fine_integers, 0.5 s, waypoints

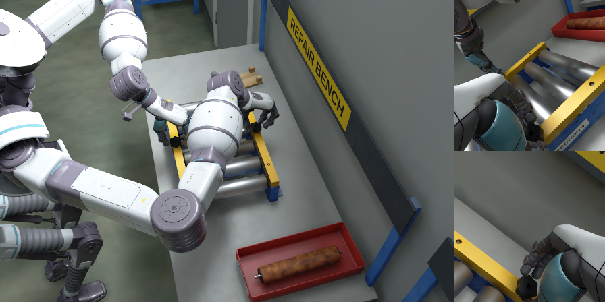R 787 -303 139, 1 0 -100, 98 -20 1, 35, tips 10 28 152, 36 80 154, 11 87 155. L 526 -219 137, 1 0 -100, -85 52 -1, 34, tips 32 -28 153, 33 -86 155, 7 -80 154. Base. Camera 179 -1118 1224, 33 55 -77, 85 -52 -1
78687,-30268,13883,24286,19883,121,3469,978,2793,15186,3582,7954,15415,1054,8651,15487,52587,-21883,13724,-15329,27372,-74,3448,3208,-2803,15317,3345,-8555,15509,703,-8027,15397,0,0,0

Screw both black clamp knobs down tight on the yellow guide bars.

75366,-32442,19793,23707,20572,143,5144,2137,2109,15292,3327,9410,15449,955,9613,15393,51106,-18293,19497,-14979,27556,-75,5180,2141,-2074,15322,3351,-9485,15413,881,-9485,15423,9,5,4
